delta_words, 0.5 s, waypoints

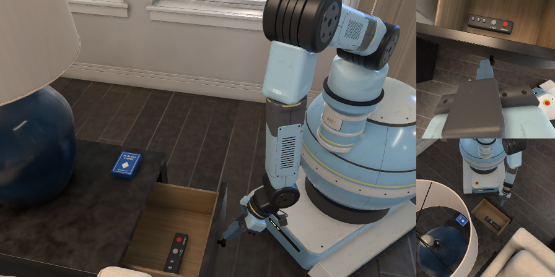R 64 922 612, -56 83 -9, -17 -1 99, 0. Camera 1520, 0 67 74, 100 0 0

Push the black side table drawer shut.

R left 13 away 3 tipaway 0
